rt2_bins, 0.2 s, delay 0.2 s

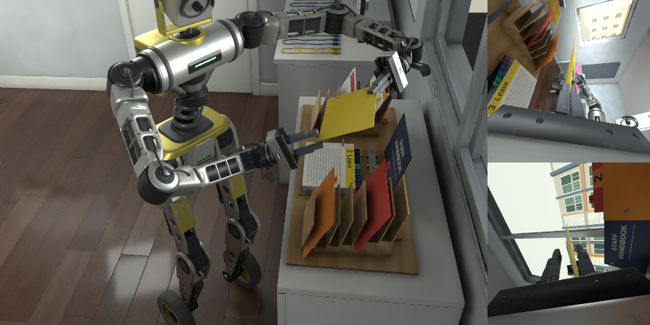R 452 83 1082, 70 59 40, 34 22 -91, 30. L 470 292 1141, 10 -97 -20, -34 -22 91, 1. Base. Camera 1175 -778 1894, -60 51 -62, 67 74 -5

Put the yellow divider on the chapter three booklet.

0 128 129 128 128 128 128 186 128 128 128 128 128 128 255 128 128 128
